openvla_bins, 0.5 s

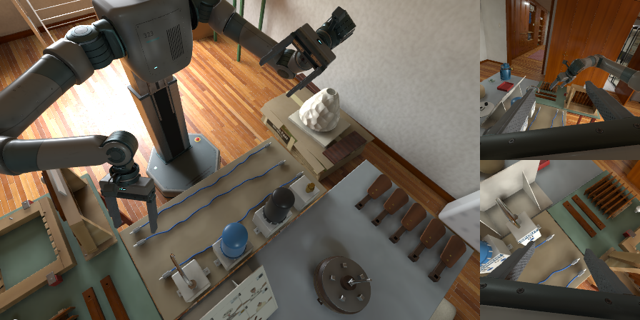R -312 195 687, -8 87 49, -99 -12 6, 101. L 103 -228 627, -74 64 -21, -65 -76 0, 103. Base. Camera 1017, 6 -52 -85

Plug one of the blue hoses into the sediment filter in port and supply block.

126 145 141 128 134 142 145 141 147 165 159 146 68 151 128 128 128
